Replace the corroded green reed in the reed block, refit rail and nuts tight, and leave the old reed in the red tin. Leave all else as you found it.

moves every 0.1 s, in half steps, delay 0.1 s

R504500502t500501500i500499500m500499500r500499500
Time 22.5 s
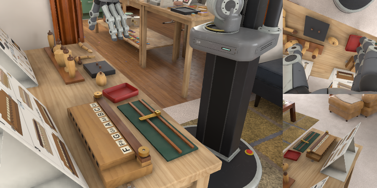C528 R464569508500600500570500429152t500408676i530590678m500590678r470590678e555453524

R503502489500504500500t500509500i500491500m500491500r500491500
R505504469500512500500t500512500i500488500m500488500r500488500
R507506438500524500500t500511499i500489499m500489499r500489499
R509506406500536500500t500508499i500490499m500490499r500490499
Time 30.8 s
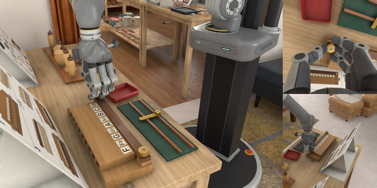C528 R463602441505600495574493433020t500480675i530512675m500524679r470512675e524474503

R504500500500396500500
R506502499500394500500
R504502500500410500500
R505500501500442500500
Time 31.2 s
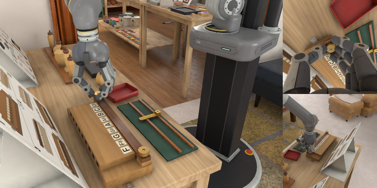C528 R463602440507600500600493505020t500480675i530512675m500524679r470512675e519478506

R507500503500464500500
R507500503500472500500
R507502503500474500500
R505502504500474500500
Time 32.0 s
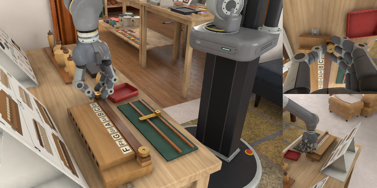C528 R463602440506600504585493552020t500480676i530512675m500523679r470512675e513483512

R505500504500498500500
hold
hold
R506498506494504506500t500509497m500491497
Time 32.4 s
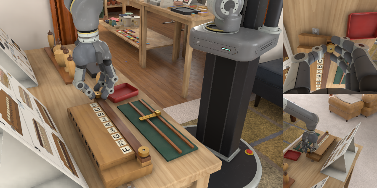C528 R463602440506600504583493555020t500480676i530512675m500524679r470512675e509487517

R509498507493512511500t500502499m500498499
R507498508496540509500t500499500i500501500m500501500r500501500
R505498504498568504500t500498499i500503500m500503500r500503500
R502500503498588501500t500498499i500504500m500504500r500504500e502504450
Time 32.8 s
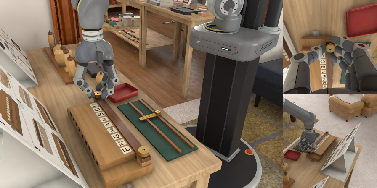C528 R464602440500600500593500536024t500477676i530512675m500524679r470512675e511484519

R503498505500598500500t500496500i500508501m500505500r500508501
R505498501500600500500t500495500i500509502m500502500r500509502
R504500502500602500500t500497500i500509502m500499500r500509502
R501500502500602500500t500498500
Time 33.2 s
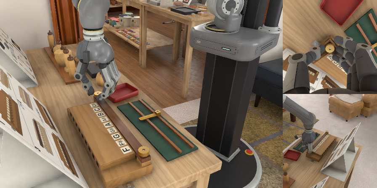C528 R464602440500600500593500462032t500473676i530521677m500528679r470521677e516479514

R503500501500602500500i500504501m500498499r500504501
R504500502500602500500
R504498502500604500500
R504500502500604500500
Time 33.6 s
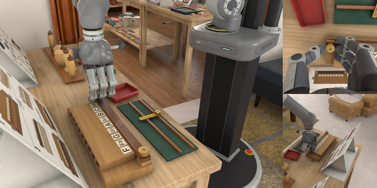C528 R464602440500600500538500407031t500472676i530525678m500526678r470525678e520476508

R503500501500602500500
R504500500500602500500e491524461
R504500500500604500500
R504500502500608500500
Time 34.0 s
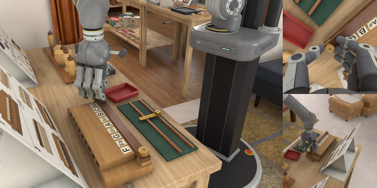C528 R464602440500600500460500409031t500472676i530525678m500526678r470525678e524474503

R503500501498608501500
R503500501498608501500
R504500502500608500500
R503500501500608500500
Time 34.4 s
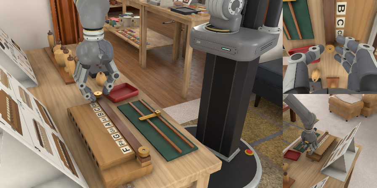C528 R464601440500600500405500469031t500472676i530526678m500526678r470525678e528473498

R503500501500608500500
R503500501500608500500
R503500501500608500500
R503500501500608500500e492530456
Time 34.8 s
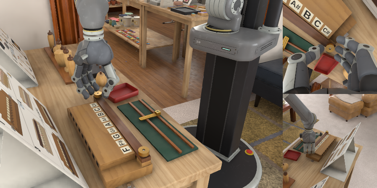C528 R464601440500600500414500551031t500472676i530526678m500526678r470525678e533472491

R503502501500608500500
R502502503500608500500
R503500501500608500500
R501500502500610500500
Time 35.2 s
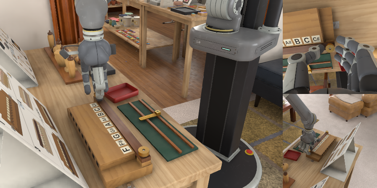C528 R464601440500600499480501598031t500472676i530526678m500526678r470525678e537472485

R501500502500612500500
R502502503500610500500
R504502502501592502500
R503500501503548501500
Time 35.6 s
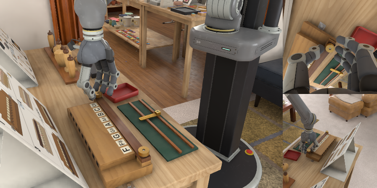C528 R464602440500600499560501580031t500472676i530526678m500526678r470525678e542474478

hold
R502500503500500500500
hold
Rt500505500i500495500m500496500r500495500
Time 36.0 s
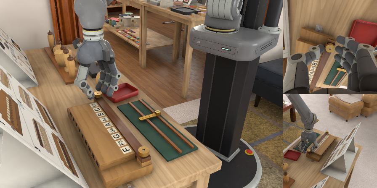C528 R464601440500600500570500572031t500472676i530526678m500526678r470525678e543475475

R501502502500498500500
R502502503500496500500t500505500i500495500m500496500r500495500
R502502503500494500500t500501500i500499500m500500501r500499500
R502500503500494500500t500505498i500498499m500498499r500498499
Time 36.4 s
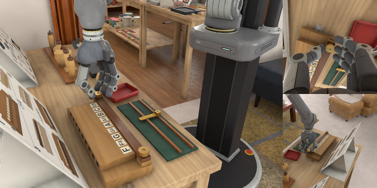C528 R464602440500600500568500573024t500475676i530521678m500523678r470521678e543475476

R502500503500490500500t500510496i500496498m500495498r500496498e472528489
R504500502498480501500t500513495i500495498m500494498r500495498e470526492
R502500503498458501500t500511496m500494498
R504500502500432500500t500511496i500497499m500493498r500497499
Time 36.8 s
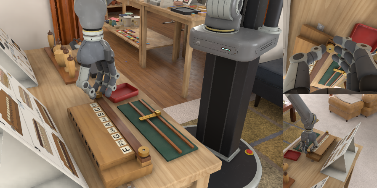C528 R464602440500600499558500582021t500478675i530517676m500523678r470517676e542474477

R505500504501406502500i500498500m500492498r500498500
R505500504501392502500
R503500505500388500500
R503500505500390500500t500511497i500499500m500491498r500499500
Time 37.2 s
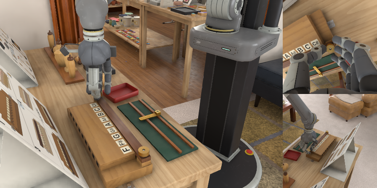C528 R464602440500600500489500599021t500479675i530515676m500523678r470515676e539473482

R503500505500392500500e453526514
R501500506500390500500i500499500
R501500506500390500500t500511496i500499500m500489497r500499500
R501500506500392500500t500509497m500490497
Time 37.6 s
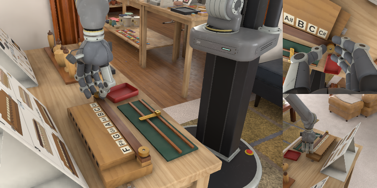C528 R464602440500600500418500558021t500479675i530514676m500523678r470514676e534472489

R500502507500392500500t500508497i500501500r500500501
R499502505500390500500t500506498i500502501m500493498r500502501
R499500505500390500500t500505499
R499500505500390500500t500505499i500502501r500502500
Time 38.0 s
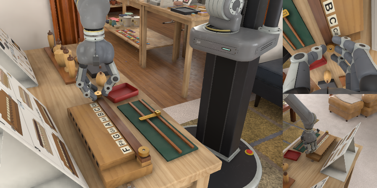C528 R464602440500600500402500478021t500479675i530515676m500523678r470514677e530472495

R500502504498390501500t500505498m500494498
R500502504498390501500t500503499i500502501m500495499r500502501e452538513
R499502503500392500500
R499502503500396500500t500504499i500501500m500493498r500501500
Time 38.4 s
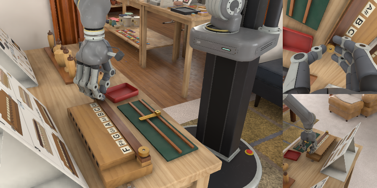C528 R464601441500600500452500413022t500479676i530516677m500524679r470516677e526473502

R501502502500398500500t500503499
R501502502500398500500m500495499
R501502502500396500500t500504499m500494498
R501502502500396500500t500506498i500499500m500493498r500499500
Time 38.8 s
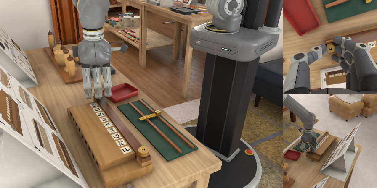C528 R464602441500600500519500402022t500478676i530517677m500524678r470517677e521476507

R503502501500396500500m500492498
R503502501500396500500t500507498r500498500e457544502
R503502501498396501500t500506498r500499500
R504502502500398500500t500505498m500493498e457546502
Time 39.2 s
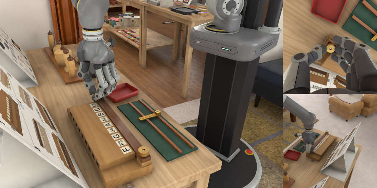C528 R463601440500600500589500455021t500479675i530516677m500524678r470516677e517478512

R505502501500398500500t500503499i500501500m500494498r500501500e444564520
R505504501500396500500t500502499e428588539
R504502502500396500500t500504499e422606545
R504502502500424500500t500507498i500499500m500493499e440590524
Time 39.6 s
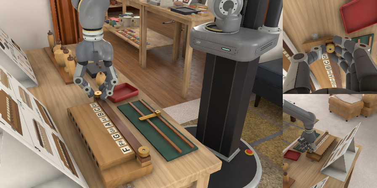C528 R464601440500600500594500533022t500477676i530517677m500523678r470516677e509486522

R504502502500468500500t500510497i500497499m500492498r500498499
R504502502500494500500t500510497m500491498
Rt500509497
Rt500507498i500501500m500493498
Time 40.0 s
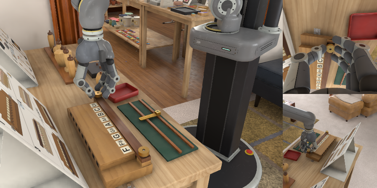C528 R463601440500600500584500555021t500479676i530515677m500523678r470515676e503494529

Rt500503499i500501500m500496499r500500501
R504502502500506500500t500499500m500499500r500501500
R505502504500528500500t500498500i500502500m500501500r500502500
R504502502500558500500t500497500i500503500m500503500r500504500
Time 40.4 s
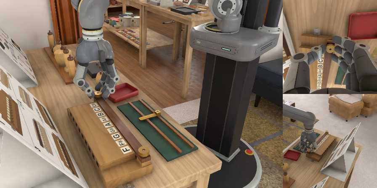C528 R463601440500600500586500551023t500477676i530515676m500524679r470515676e503494529

R505502501500584500500t500497500i500504500m500504500r500505500e501500451
R505500501500600500500t500496500i500507501m500504500r500507501e522470424
R504498502500606500500i500507501m500501499r500506501e539454402
R502496499498604501500i500506501m500499499r500505501e533472410
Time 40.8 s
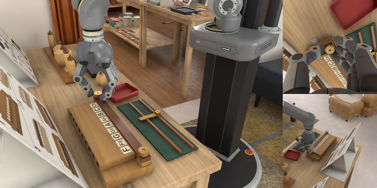C528 R464602441501600500599500486031t500473676i530521677m500527679r470521677e508487523

R500496500498604501500
R500498504500604500500r500502501
R502500503500602500500
R505500501500602500500r500501500
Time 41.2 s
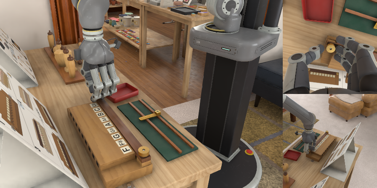C528 R463602441500600500558500419031t500472676i530525678m500527678r470525678e517478513

R505500501500602500500
R504500502500604500500
R504500502500604500500
R503500501500602500500e491522461
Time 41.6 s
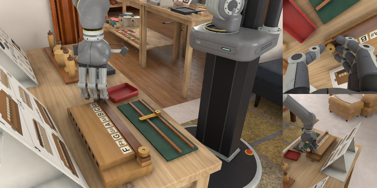C528 R464602441500600500482500402031t500472676i530525678m500526678r470526678e521476507

R504500500498602501500
R504502502500604500500
R505500501500606500500
R503500501498608501500
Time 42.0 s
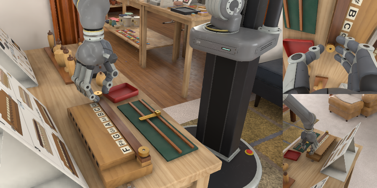C528 R464602441500600500423500436031t500472676i530525678m500526678r470526678e525474502

R503500501498608501500
R503500501500608500500
R502500499500608500500
R503500501500608500500e490528457
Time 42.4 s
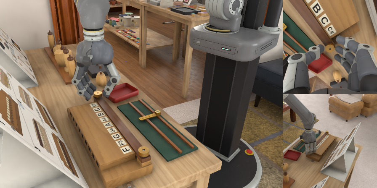C528 R464602440500600500403500525031t500472676i530525678m500526678r470526678e530473496

R502500503500608500500
R501500502500608500500
R503500501500608500500
R503502501500608500500
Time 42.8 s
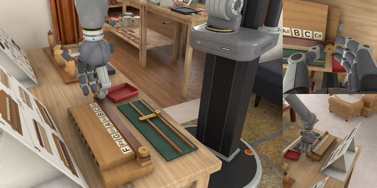C528 R464601440500600500454500589031t500472676i530525678m500526678r470526678e533472490

R503502501500608500500
R501500502500608500500
R502500503500608500500e496532454
R504500502501604502500
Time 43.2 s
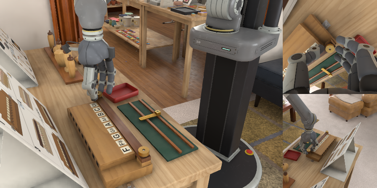C528 R464601440501600500536500593031t500472676i530525678m500526678r470526678e538473483

R502502503501566502500
R503502501500522500500
hold
hold
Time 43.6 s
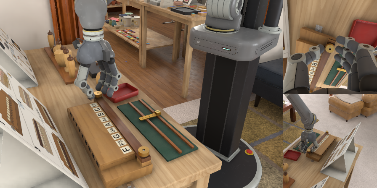C528 R464602440500600500570500571031t500472676i530525678m500526678r470526678e541473479

Rt500504500i500498500m500497500r500497500
R503498501501496502500t500505500i500496500m500495500r500496500
R501498502501494502500t500505500r500496500
R501500502500494500500t500504500i500496500m500495500r500496500
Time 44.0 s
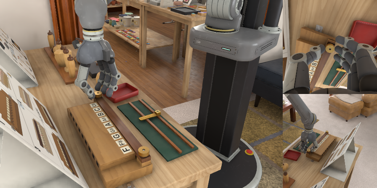C528 R464601440500600500568500573025t500475676i530523678m500524678r470523678e541473479

R502500503500492500500t500504498i500499500m500498499r500499500
R504500502500484500500t500509497i500498499m500496498r500498499
R504500502500464500500t500513495i500496498m500493497r500496498
R504500502500440500500
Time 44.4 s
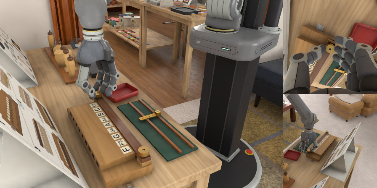C528 R464601440500600500560500580022t500477676i530520677m500523678r470520677e540473480

R504500502500414500500t500512496i500496499m500492498r500496499
R505500504500394500500i500498500m500491498
R505500504500388500500e454526516
R504500507500390500500t500511496i500499500m500490497r500499500
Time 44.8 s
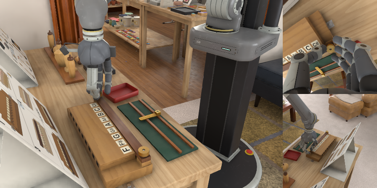C528 R464601439500600500495500600021t500479675i530516676m500524678r470516676e537473484

R504500507500392500500t500511496m500489497r500499500
R502500508500390500500i500499500
R501500506500390500500
R501500506500392500500
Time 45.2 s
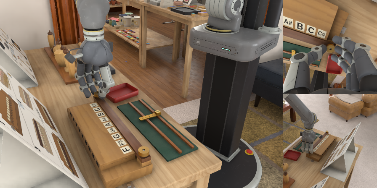C528 R464601440500600500422500563021t500479675i530515676m500523678r470515676e533472491

R500500507500392500500r500499500
R500500507500390500500e450534514
R499500505500390500500
R499500505500392500500
